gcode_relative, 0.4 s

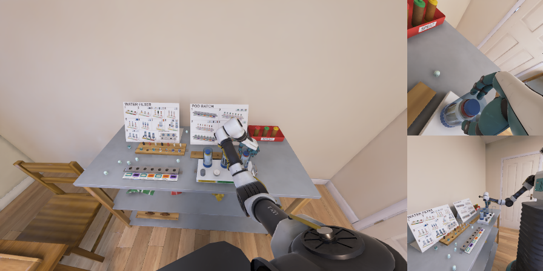R 467 -460 150, 0 0 -100, -38 -93 0, 49, tips 15 14 124, 24 78 125, 5 78 125, -10 43 56, -22 41 51. Base. Head -22 40. Camera 71 -38 723, 71 -29 -65, -38 -93 0

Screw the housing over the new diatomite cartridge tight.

G91 G1 X0.5 Y0.2 Z-0.7 A0.1 B0.1 C7.1 S59.1
M100 (thumb) -2.5 -34.2 6.6
M100 (index) 2.0 22.1 3.1
M100 (middle) -0.1 21.2 4.4
